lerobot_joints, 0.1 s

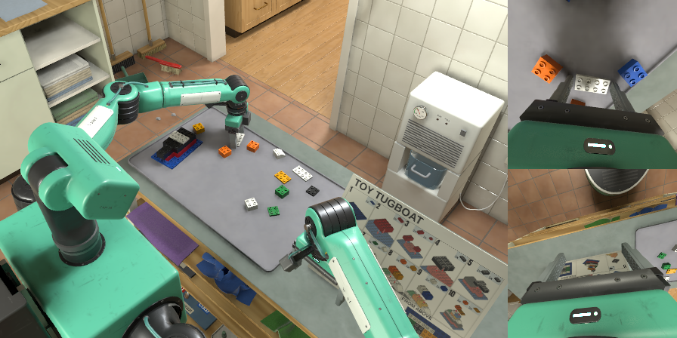R joints 100 65 -77 131 -72 103 -111, 405 -277 255, 0 0 -100, 0 100 0, 110. L joints 85 36 -98 55 93 -78 -41, 758 367 18, 0 0 -100, 87 49 0, 73. Torso joints 598. Base. Camera -74 -566 1158, 49 50 -72, 72 -69 1
{"right_j1.pos": 100.0, "right_j2.pos": 65.0, "right_j3.pos": -77.4, "right_j4.pos": 131.3, "right_j5.pos": -72.3, "right_j6.pos": 103.2, "right_j7.pos": -111.2, "right_grip.pos": 100, "left_j1.pos": 84.7, "left_j2.pos": 35.7, "left_j3.pos": -98.3, "left_j4.pos": 54.9, "left_j5.pos": 93.0, "left_j6.pos": -78.0, "left_j7.pos": -41.5, "left_grip.pos": 66, "t1.pos": 597.7, "forward.pos": 0.0, "left.pos": 0.0, "turn_left.pos": 0.0}

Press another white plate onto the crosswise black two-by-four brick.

{"right_j1.pos": 100.0, "right_j2.pos": 65.0, "right_j3.pos": -77.4, "right_j4.pos": 131.3, "right_j5.pos": -72.3, "right_j6.pos": 103.2, "right_j7.pos": -111.2, "right_grip.pos": 100, "left_j1.pos": 84.7, "left_j2.pos": 35.7, "left_j3.pos": -98.3, "left_j4.pos": 54.8, "left_j5.pos": 93.0, "left_j6.pos": -78.0, "left_j7.pos": -41.3, "left_grip.pos": 66, "t1.pos": 597.6, "forward.pos": -0.2, "left.pos": 0.0, "turn_left.pos": 0.0}
